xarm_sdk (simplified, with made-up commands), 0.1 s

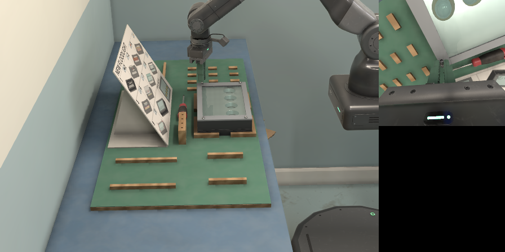R 611 -136 98, -1 0 -100, 33 94 -1, 8. Base. Camera 618 1711 932, 2 -87 -49, -100 -1 -3
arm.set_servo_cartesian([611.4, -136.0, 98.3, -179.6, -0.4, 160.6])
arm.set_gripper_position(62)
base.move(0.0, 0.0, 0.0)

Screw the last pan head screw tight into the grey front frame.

arm.set_servo_cartesian([610.8, -136.2, 93.8, -179.8, -0.3, 160.4])
arm.set_gripper_position(3)
